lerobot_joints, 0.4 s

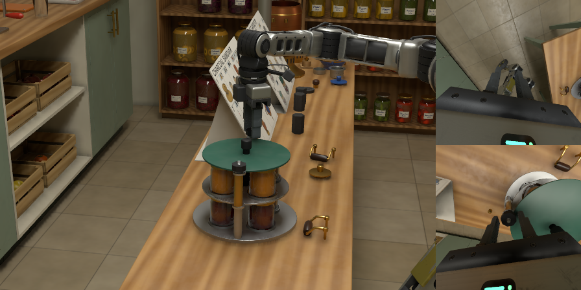R joints 89 52 -80 92 90 -99 -149, 479 -274 185, 0 0 -100, -16 99 0, 41. L joints 97 95 -67 125 -72 115 69, 268 390 273, 0 0 -100, 57 -82 0, 30. Torso joints 336. Base. Camera 829 1324 774, -15 -92 -36, -99 16 1
{"right_j1.pos": 88.8, "right_j2.pos": 51.6, "right_j3.pos": -79.9, "right_j4.pos": 92.2, "right_j5.pos": 89.6, "right_j6.pos": -99.4, "right_j7.pos": -148.9, "right_grip.pos": 37, "left_j1.pos": 96.6, "left_j2.pos": 94.7, "left_j3.pos": -66.6, "left_j4.pos": 125.1, "left_j5.pos": -72.0, "left_j6.pos": 114.5, "left_j7.pos": 69.0, "left_grip.pos": 28, "t1.pos": 335.5, "forward.pos": 0.0, "left.pos": 0.0, "turn_left.pos": 0.0}

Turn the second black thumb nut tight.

{"right_j1.pos": 88.7, "right_j2.pos": 51.6, "right_j3.pos": -79.9, "right_j4.pos": 92.2, "right_j5.pos": 89.6, "right_j6.pos": -99.4, "right_j7.pos": -149.0, "right_grip.pos": 1, "left_j1.pos": 96.6, "left_j2.pos": 94.7, "left_j3.pos": -66.6, "left_j4.pos": 125.1, "left_j5.pos": -71.9, "left_j6.pos": 114.5, "left_j7.pos": 69.1, "left_grip.pos": 28, "t1.pos": 335.5, "forward.pos": 0.0, "left.pos": 0.0, "turn_left.pos": 0.0}
